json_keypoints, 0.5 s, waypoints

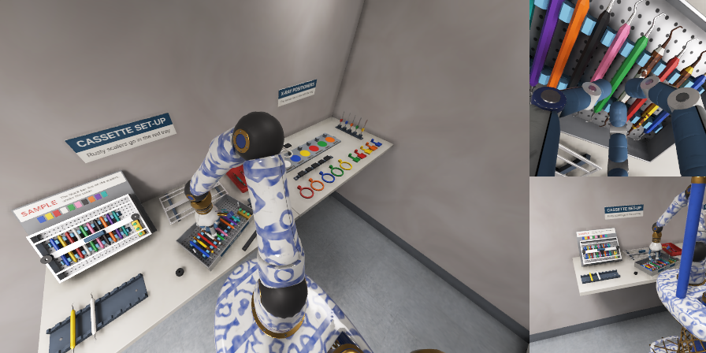R 425 33 56, 1 0 -100, -30 95 0, 17, tips 0 -16 146, 14 8 146, -14 9 146. Base. Camera 3 99 733, 55 -45 -71, -63 -77 0
{"arm": {"points": [424.3, 33.0, 176.0, 430.6, 16.0, 55.9, 419.5, 50.9, 56.0], "thumb": [0.0, -15.6, 145.7], "index": [14.4, 8.4, 146.1], "middle": [-14.1, 8.7, 146.1]}, "base": [0.0, 0.0, 0.000]}

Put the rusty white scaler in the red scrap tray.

{"arm": {"points": [419.9, 56.2, 176.4, 424.4, 44.0, 56.4, 416.7, 68.9, 56.4], "thumb": [0.0, -13.1, 145.5], "index": [10.8, 6.5, 144.9], "middle": [-10.9, 6.2, 145.0]}, "base": [0.1, 0.0, 0.000]}
